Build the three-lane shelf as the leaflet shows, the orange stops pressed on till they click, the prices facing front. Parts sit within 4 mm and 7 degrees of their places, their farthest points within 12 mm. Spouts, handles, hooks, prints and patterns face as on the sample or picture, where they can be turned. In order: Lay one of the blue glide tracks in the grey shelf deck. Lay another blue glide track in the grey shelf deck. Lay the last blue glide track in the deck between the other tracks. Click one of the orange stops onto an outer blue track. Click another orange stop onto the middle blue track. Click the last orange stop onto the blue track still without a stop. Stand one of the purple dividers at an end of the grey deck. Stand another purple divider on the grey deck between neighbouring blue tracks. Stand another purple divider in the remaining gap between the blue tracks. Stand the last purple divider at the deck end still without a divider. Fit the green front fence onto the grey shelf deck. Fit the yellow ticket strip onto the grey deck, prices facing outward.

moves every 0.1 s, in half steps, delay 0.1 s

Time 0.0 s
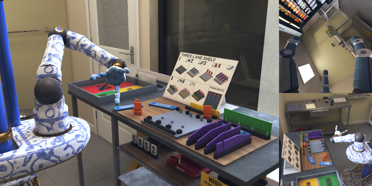C517 R471573532495506400594534497142t500418647i571541647m429541647e402532607

hold
B501497500
B504490500
B509479500
B514469501
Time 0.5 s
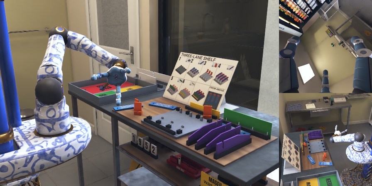C517 R473573531495506400594533497142t500418647i571541647m429541647e404532606

B517460501
B520454501
B523448501
B525443501
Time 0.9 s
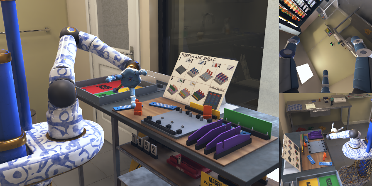C517 R493573519495506400594534498142t500418647i571541647m429541647e424532593

B525440500
B526439500
B525442501
B524444501
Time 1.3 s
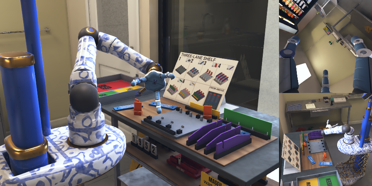C517 R515573505495507400594534498142t500418647i571541647m429541647e443532581

B522449501
B519456501
B516463501
B512471500
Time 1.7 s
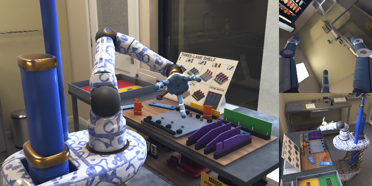C517 R536573492496506400594534498142t500418647i571541647m429541647e467532566

B508481500
B504492500
hold
hold
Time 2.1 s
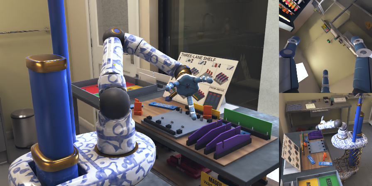C517 R541573489496506400594534498142t500418647i571541647m429541647e472532563

hold
hold
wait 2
Rt500497498i503502498m497502498
Rt500488493i511506494m489506494
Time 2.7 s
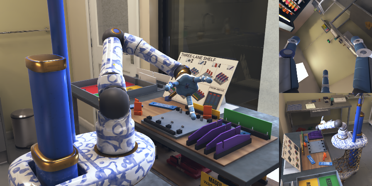C517 R541573489496506400594534498142t500418647i571541647m429541647e472532563

Rt500479486i519511487m481511487
Rt500476483i521512484m479512484
Rt500483487
Rt500493493
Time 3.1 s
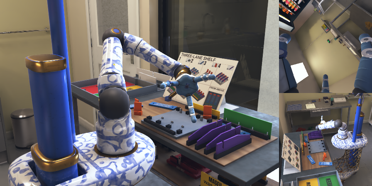C517 R541573489496506400594534498142t500395631i590552634m410552634e472532563

hold
Ri502501498m498501498
hold
R500498502502500500500
R503496506506496497500
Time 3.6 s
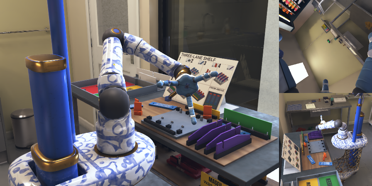C517 R541573489496507400594534498142t500391627i595555629m405555629e472532563

R508494511513492494500
R513488518521488491500e468472476
R518484526529482488500e457466468
R521482533536478485500e451454453
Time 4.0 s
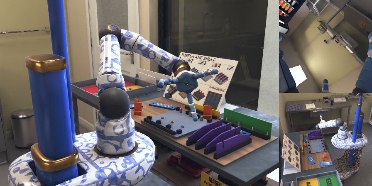C517 R543572493504519402596528509142t500391627i595555629m405555629e465526558

R524478537542476486500e450446436
R528476542551472487500e452442422
R531474546555470486500
R535474549557470488500
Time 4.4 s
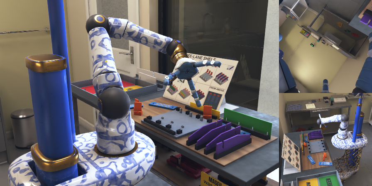C517 R550568502525550417593509534142t500391627i595555629m405555629e455513541

R540478551559470491500
R546482550560470495500e508446386
R548490550559472500500e530450383
R554500549557474504500e549458392
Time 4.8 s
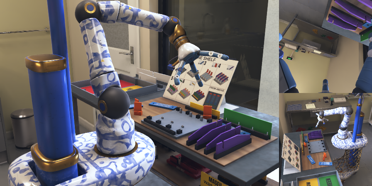C517 R558565513542575449585487551142t500391627i595555629m405555629e454503523

R557514548551478505500e566470410
R559528548546482508500e580478426
R559542548540486510500e591488444
R559554546534490511500e594496464
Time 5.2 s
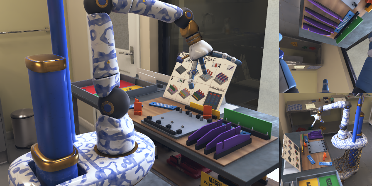C517 R572569526543590494577468556142t500391627i595555629m405555629e474496499

R555564545526492510500
R548570542518492510500
R542570536513494506500e573512516
R533566532507496505500e561514528
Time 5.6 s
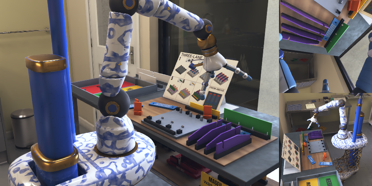C517 R583584536534593512577465554142t500391627i595555629m405555629e494497498

R526560529503498504500e551516529
R523552519e540516527
R516540516500498500500e528512524
R510528511e519510519
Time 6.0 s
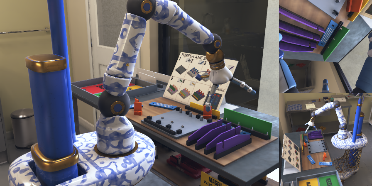C517 R589597542531594514577466554142t500391627i595555629m405555629e503501505

R505516505
R502506502500500500500
hold
R500500500
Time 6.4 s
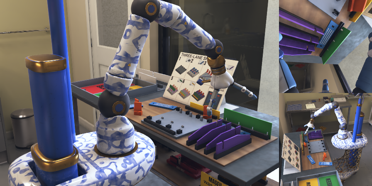C517 R590600543531594514576467555142t500391627i595555629m405555629e505502506

hold
Rt500502502i498499501m502499501
R500502500498500502500t500503502i496498503m504498503
R500506500497500505500t500501501i499500501m501500501
R500512502494500511500t500501501i500501500m500501500
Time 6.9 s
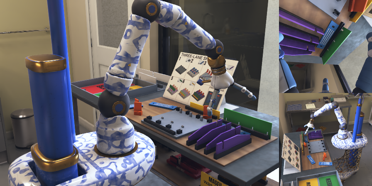C517 R590600543530594513577468555142t500393629i592553631m408553631e505502506

R500518502490500518500i501500500m499500500
R502526502487500522500i500499500m500499500
R504530501486500526500
R504532501484500527500
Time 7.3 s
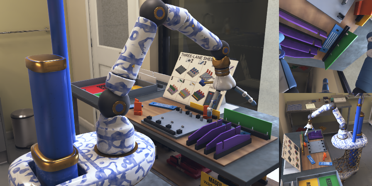C517 R590606543514599504581487557142t500394629i593553631m407553631e515507511

R502534502484500527500
R502534502484502529500
R502534502484502529500
R502534502484500527500
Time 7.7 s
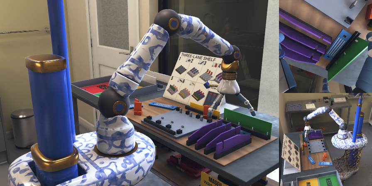C517 R590612543495600493582508557142t500394629i593553631m407553631e524514516

R502534502484500527500
R502532502486500526500
R502530502485500524500
R500524502488500518500
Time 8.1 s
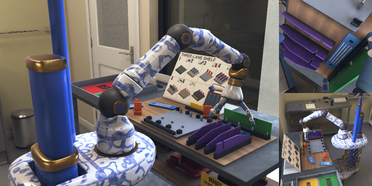C517 R590619543475595481578531555142t500394629i593553631m407553631e535528522

R500516502492500513500
R500508500
R502504498498500502500
hold
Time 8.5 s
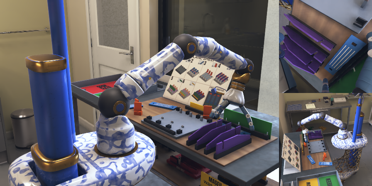C517 R590622543467591476575541553142t500394629i593553631m407553631e541537526

R500500500
hold
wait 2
R500506500
R500514500
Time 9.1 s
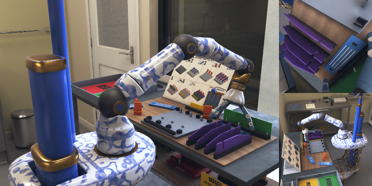C517 R590623543467591476575541553142t500394629i593553631m407553631e541537526

R500524500
R500528500500500502500
R500522500
R500516500
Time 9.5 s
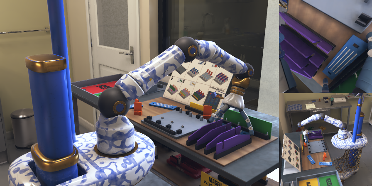C517 R590628543466591476574542553142t500394629i593553631m407553631e542539526

hold
hold
hold
Ri491495508m509495508
Ri486492511m514492511
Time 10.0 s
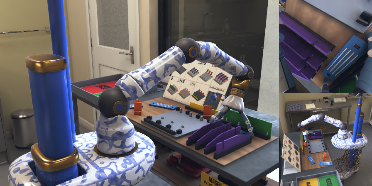C517 R590629543466591476574542553142t500394629i592553631m408553631e543541526

Ri485492511m515492511
Ri484492510m516492510
Ri483494509m517494509
R498502498500500500500
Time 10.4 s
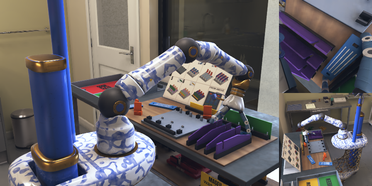C517 R590629543466591476574541553142t500394630i586546638m414547638e543540526

Ri484496508m516496508
hold
hold
R502498502
R505494503
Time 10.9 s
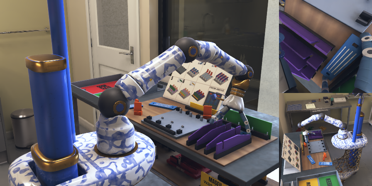C517 R590629543466591477574541553142t500394630i586546638m414546638e543540526

R505490503
R505488503
R502486502
R500484500
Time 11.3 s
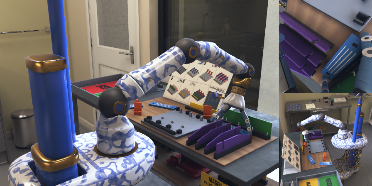C517 R591627544466591476574541553142t500394630i586546638m414546638e543541527

R498472500502498498500
R498462500503496495500
R492460501507490491500
R488464504512484486500
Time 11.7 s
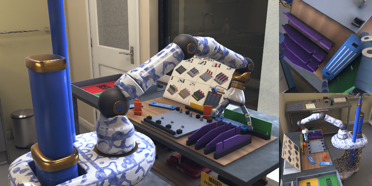C517 R590620544471593478574537557142t500394630i586546638m414546638e539534525

R484472504516478482500
R482478505517472477500
R479482505517470475500
R477484505517470475500
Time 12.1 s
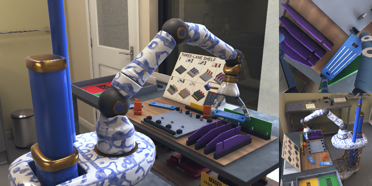C517 R587615546487598485566520572142t500394630i586546638m414546638e531522521

R479484505517468475500
R479484505515466478500
R477486507515464478500
R477486507515464476500
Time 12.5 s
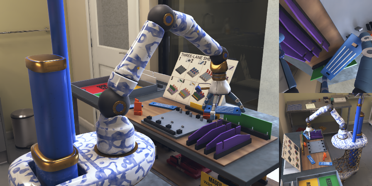C517 R582612548510599498544497590142t500394630i586546638m414546638e516508513

R477486505511462478500
R475488508507462481500
R475492510500460488500
R475494510491460495500
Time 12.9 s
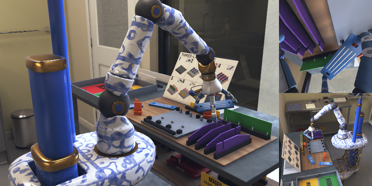C517 R577609550523597509514488598142t500394630i586546638m414546638e506503508

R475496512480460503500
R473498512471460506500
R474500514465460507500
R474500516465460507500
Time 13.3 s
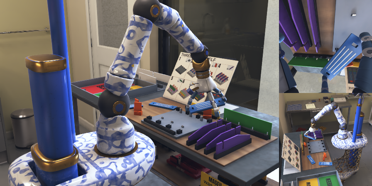C517 R572609552520598498487504599142t500394630i586546638m414546638e506503509

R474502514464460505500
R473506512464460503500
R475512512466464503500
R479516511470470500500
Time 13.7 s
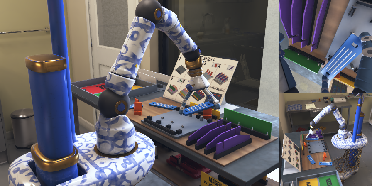C517 R567610554520595478457529586142t500394629i586546638m414546638e508505516

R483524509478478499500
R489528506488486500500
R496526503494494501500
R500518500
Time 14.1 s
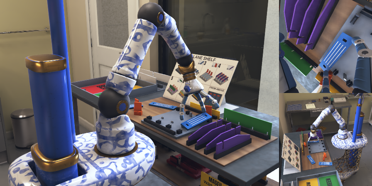C517 R564615555524592468445540573142t500394630i571543646m429543645e510508523

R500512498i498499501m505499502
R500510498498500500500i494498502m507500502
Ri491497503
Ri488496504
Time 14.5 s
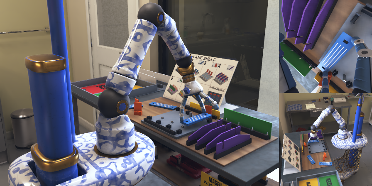C517 R563616555525592469445540574142t500394630i570541646m427541645e510509523

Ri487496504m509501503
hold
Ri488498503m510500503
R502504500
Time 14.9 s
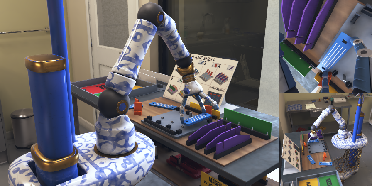C517 R563616555525592469445540574142t500394629i569540647m426541644e510508523

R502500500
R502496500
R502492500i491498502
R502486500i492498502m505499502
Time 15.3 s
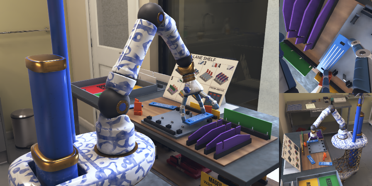C517 R564615555524592468445540573142t500394629i560538649m434541647e510508523

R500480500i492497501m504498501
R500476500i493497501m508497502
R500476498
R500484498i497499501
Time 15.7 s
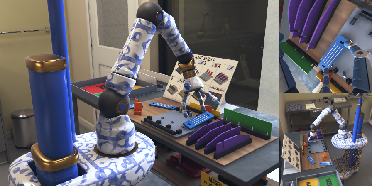C517 R564611555524591467445541573142t500394629i552535650m440539648e509508522

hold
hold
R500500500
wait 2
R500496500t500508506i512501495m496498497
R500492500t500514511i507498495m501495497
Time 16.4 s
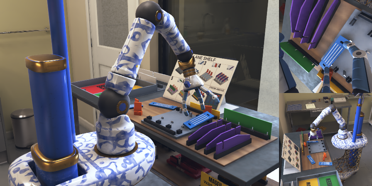C517 R564609555524591467445541573141t500394629i550535651m443538649e508507521

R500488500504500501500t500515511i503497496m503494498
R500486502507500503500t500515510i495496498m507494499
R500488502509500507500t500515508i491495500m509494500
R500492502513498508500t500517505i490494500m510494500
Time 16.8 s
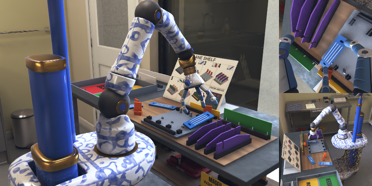C517 R564607556523593470445537574124t500412643i553531647m447531647e507506519

R503494504517498508500t500517502i490494500m510494500
R503498506520500509500t500514500i491495500m509495500
R501504506522500511500t500512500i496497500m504497500
R501508504522498513500t500512500i497498500m503498500
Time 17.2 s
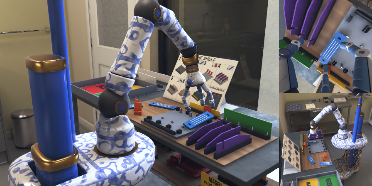C517 R564606557516597483442523578093t500433647i542524647m458524647e507504514

R503508504522498513500t500513500
R503508506524498511500t500513500
R503508504524498511500t500502500
R501508504522498513500t500505500i490494499m510494499
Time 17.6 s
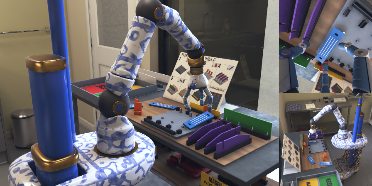C517 R564608559508600500440504580081t500448647i540523647m459523647e509504509

R503510506522500513500t500502500i499500500m501500500
R503510506524500511500t500505500i501501500m499501500
R503510504522498511500t500504500
R501512504520498509500
